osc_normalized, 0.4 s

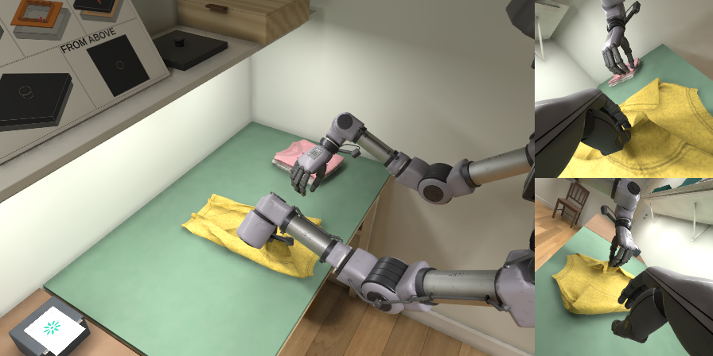R 636 -173 99, 8 19 -98, 38 90 21, 28, tips 15 25 125, 22 68 125, 5 69 125, -13 69 122, -33 69 110. L 646 37 63, 7 -19 -98, -36 91 -21, 0, tips 16 -45 122, 21 -58 126, 5 -56 125, -11 -51 121, -29 -52 110. Base. Camera 222 777 938, 40 -68 -61, -86 -51 1

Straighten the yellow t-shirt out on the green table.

[0.000, 0.280, -0.120, -0.138, 0.055, 0.070, 0.44, 0.000, 0.000, 0.000, 0.001, -0.010, 0.000, 0.000, -0.010, 0.000, 0.000, -0.010, 0.000, 0.000, 0.000, 0.000, 0.000, 0.000, 0.000, 0.000, 0.000, 0.000, 1.00, 0.000, 0.000, 0.000, 0.000, 0.000, 0.000, 0.000, 0.000, 0.000, 0.000, 0.000, 0.000, 0.000, 0.000, 0.000, 0.000, 0.000, 0.000]
